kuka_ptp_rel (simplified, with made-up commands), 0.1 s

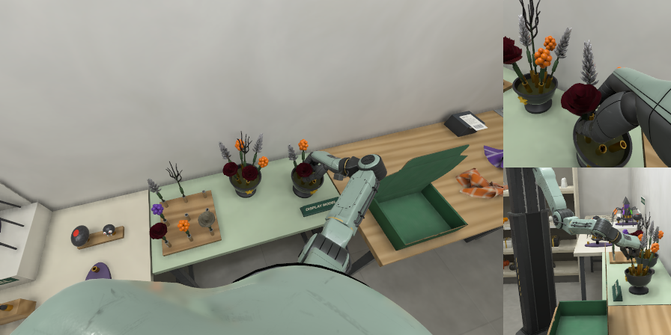R joints 3 31 66 51 -90 -48, 655 156 174, -28 36 -89, 58 80 15, 0, tips 20 42 149, 22 70 151, 8 53 78, -14 51 70. Torso joints 744. Base. Head 33 53. Camera 92 40 936, 50 33 -80, 55 -84 0

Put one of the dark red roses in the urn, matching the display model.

PTP_REL {A1 0.05, A2 0.11, A3 -0.06, A4 0.01, A5 -0.06, A6 0.00}
GRIP(0.6)
